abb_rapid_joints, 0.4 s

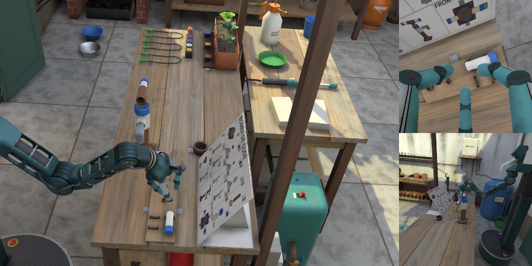R joints 1 42 90 29 -83 138, 676 42 147, 34 1 -94, -66 -71 -24, 41, tips 0 -29 152, 25 14 153, -25 14 152. Torso joints 572. Base. Camera 813 -929 1253, -4 76 -65, 99 11 7
MoveAbsJ [1.2,42.0,90.4,28.8,-83.3,137.6], vmax, fine, tool0;
g_MoveTo 40.6;
Set_thumb [0.0,-28.6,152.3];
Set_index [24.7,14.2,152.7];
Set_middle [-24.9,14.4,152.4];
Set_torso [572.5];
Set_base [0.0,0.0,0.0];

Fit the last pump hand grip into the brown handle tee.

MoveAbsJ [6.1,52.1,60.5,26.4,-79.6,139.3], vmax, fine, tool0;
g_MoveTo 41.0;
Set_thumb [0.0,-29.1,152.4];
Set_index [24.8,13.9,152.8];
Set_middle [-25.4,14.8,152.5];
